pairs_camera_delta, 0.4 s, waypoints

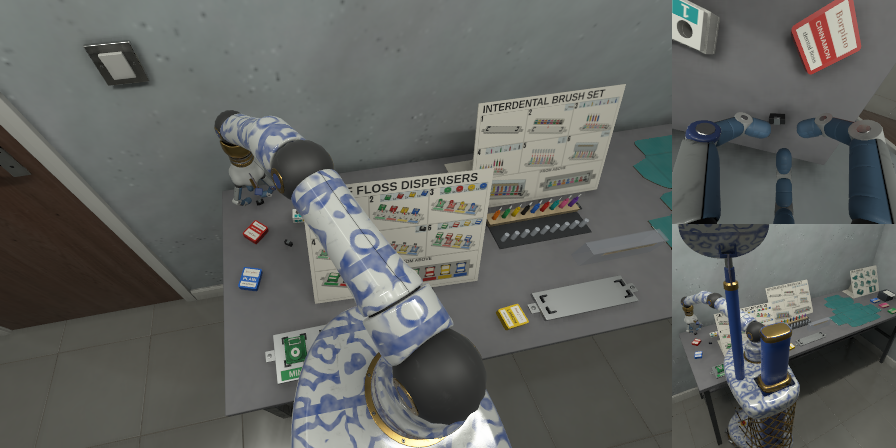R -236 -81 960, 0 55 84, -100 -1 0, 33, tips 0 -24 132, 21 12 133, -21 12 133. Base. Head -10 57. Camera 798, 0 -55 -83

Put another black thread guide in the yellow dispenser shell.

position x=+5 y=+0 z=+18 grip=+1 thumb thumb_x=+0 thumb_y=+0 thumb_z=+1 index index_x=+0 index_y=+0 index_z=+0 middle middle_x=+0 middle_y=+0 middle_z=+0 | base forward=+0 left=+0 turn_left=+0.0
